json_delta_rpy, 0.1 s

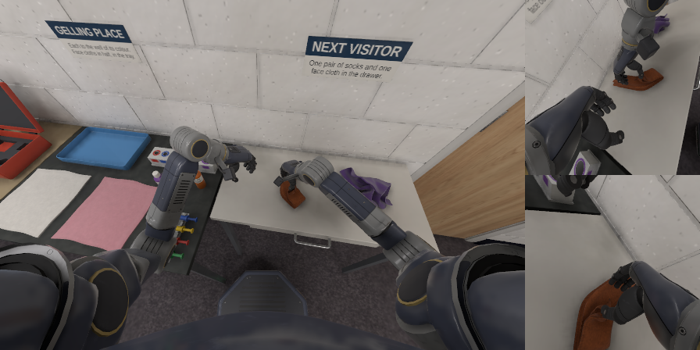R 495 -101 852, -1 0 -100, 95 32 -1, 44, tips 15 18 124, 21 76 125, 4 77 125, -12 76 122, -28 79 109. L 455 66 962, -1 0 -100, -66 75 0, 45, tips 15 -17 124, 21 -77 125, 4 -77 125, -13 -77 122, -28 -80 109. Base. Head 0 55. Camera 105 0 1459, 57 0 -82, 0 -100 0

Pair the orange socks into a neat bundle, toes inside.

{"right": {"position": {"x": 14.4, "y": -3.0, "z": 5.1}, "rotation": {"roll": 0.2, "pitch": -0.6, "yaw": -1.7}, "grip": 0.52}}
